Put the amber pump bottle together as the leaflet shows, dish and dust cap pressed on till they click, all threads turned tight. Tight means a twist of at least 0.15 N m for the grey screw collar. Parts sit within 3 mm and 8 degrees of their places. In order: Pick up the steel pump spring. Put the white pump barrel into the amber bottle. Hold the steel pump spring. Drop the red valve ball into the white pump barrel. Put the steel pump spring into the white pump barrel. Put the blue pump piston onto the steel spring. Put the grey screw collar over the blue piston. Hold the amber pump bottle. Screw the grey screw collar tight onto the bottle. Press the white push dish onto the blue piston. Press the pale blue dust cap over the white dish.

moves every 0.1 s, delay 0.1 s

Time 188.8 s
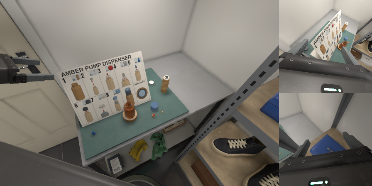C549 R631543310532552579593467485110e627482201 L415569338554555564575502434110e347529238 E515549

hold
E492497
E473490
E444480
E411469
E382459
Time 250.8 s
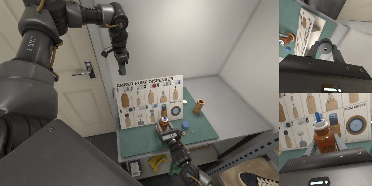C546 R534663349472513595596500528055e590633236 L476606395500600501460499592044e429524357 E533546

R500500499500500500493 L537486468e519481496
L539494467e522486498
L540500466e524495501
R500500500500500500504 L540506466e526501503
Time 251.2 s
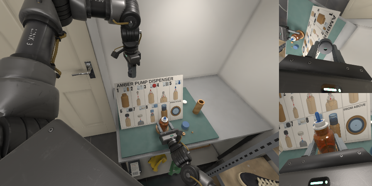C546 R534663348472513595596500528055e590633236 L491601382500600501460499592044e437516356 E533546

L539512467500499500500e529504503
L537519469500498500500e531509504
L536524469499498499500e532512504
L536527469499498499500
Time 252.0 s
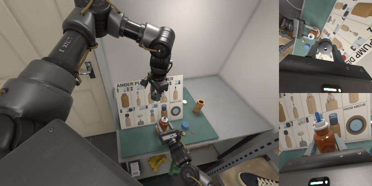C546 R534664349472513595596500528055e590633236 L522620356499600500454499589044e464525358 E533546

L532533472500498499500
L527535477
L521536482
L511528490
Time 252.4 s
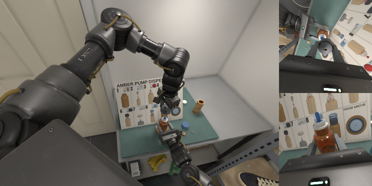C546 R534664349472513595596500528055e590633236 L534634345499600500452500588044e480536357 E533546

L503517497
L499507500
hold
hold
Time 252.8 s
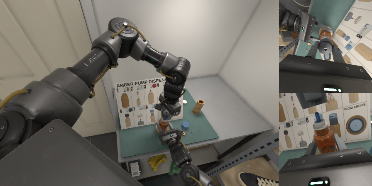C546 R534664348472513595596500528055e590633236 L536640344500600500452500588044e484542356 E533546

hold
L500503500500499500500
L499508499
L499514499
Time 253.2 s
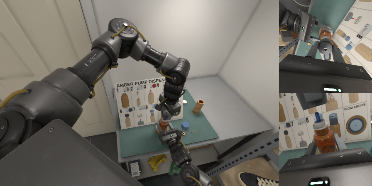C546 R534664349472513595596500528055e590633236 L536641344500600500452500588044e484542356 E533546

L499518499
L500515500
L500511500
hold
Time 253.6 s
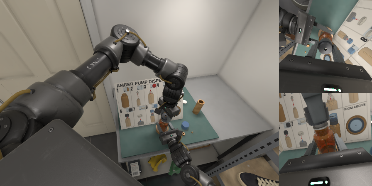C546 R534664348472513595596500528055e590633236 L536647343500600500452500587044e484547356 E533546

hold
hold
L500501500
L500503500
L499504500
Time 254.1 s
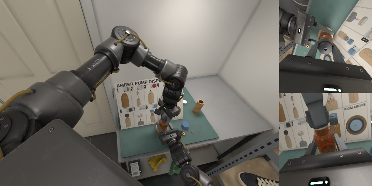C546 R534664349472513595596500528055e590633236 L536648343500600500452500587044e485548356 E533546

L499505500
L500505500
L500505499
L500504499
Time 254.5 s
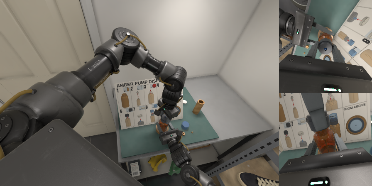C546 R534664349472513595596500528055e590633236 L535650344500600500452500588044e485550356 E533546

L500504500
L500503500
L500502500
R500500500 L500500500 B500500500
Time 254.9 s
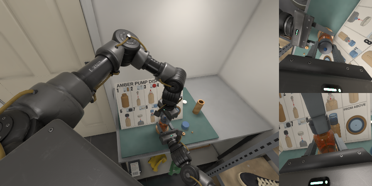C546 R534664348472513595596500528055e590633236 L535652343500600500452500588044e485551356 E533546

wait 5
L500500500500500500504
hold
L500500500500508500500
L500500500500527500500
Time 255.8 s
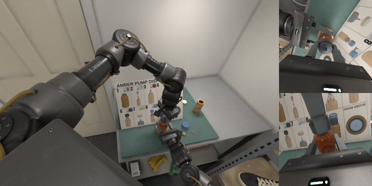C546 R534664348472513595596500528055e590633236 L535652343500600500452500588045e485551356 E533546

L500501500500545500500
L500501500500552500500e506488497
L500501500500553500500
L500501500500553500500
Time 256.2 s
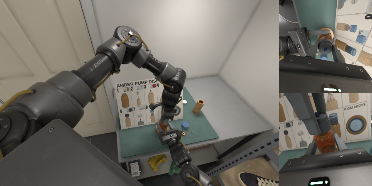C546 R534664349472513595596500528055e590633236 L535652344500600500513500599045e486548355 E533546

L500501500500553500500
L500501500500553500500e503496498
L500501500501553500500
L500501500501554500500e500500500
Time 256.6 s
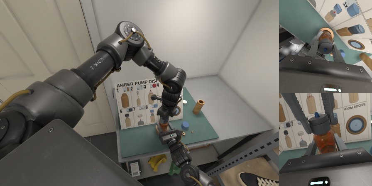C546 R534663349472513595596500528055e590633236 L535652344500600500578500562045e488544354 E533546

L500501500500554501500
L500501500500553501500e499504501
L500501500500553500500
L500501500500553500500e500500500
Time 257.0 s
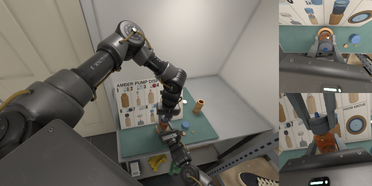C546 R534663348472513595596500528055e590633236 L535652344500600500599500490045e489544354 E533546

L500501500500554500500e502500499
L500501500501554500500e499503501
L500501500501553500500e500503500
L500501500500553500500
